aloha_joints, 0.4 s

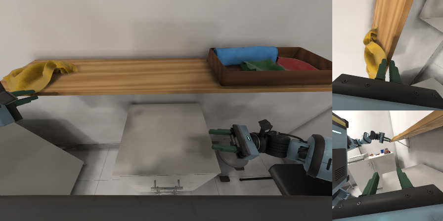R joints 90 75 -100 119 9 44 -131, 373 -172 954, 8 100 2, 100 -8 -1, 49. L joints 123 102 -93 137 42 -51 -30, 472 458 1074, 89 12 -45, -44 -7 -89, 11. Torso joints 418. Base. Head 0 49. Camera 186 0 1323, 66 0 -75, 0 -100 0
[2.142, 1.788, -1.620, 2.389, 0.729, -0.888, -0.529, 0.10, 1.579, 1.315, -1.752, 2.070, 0.152, 0.770, -2.283, 0.45, 0.418, 0.000, 0.000, 0.000, 0.002, 0.851]

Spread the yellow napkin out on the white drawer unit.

[2.142, 1.788, -1.619, 2.389, 0.730, -0.888, -0.529, 0.02, 1.579, 1.315, -1.752, 2.070, 0.152, 0.770, -2.283, 0.45, 0.418, 0.000, 0.000, 0.000, 0.002, 0.849]
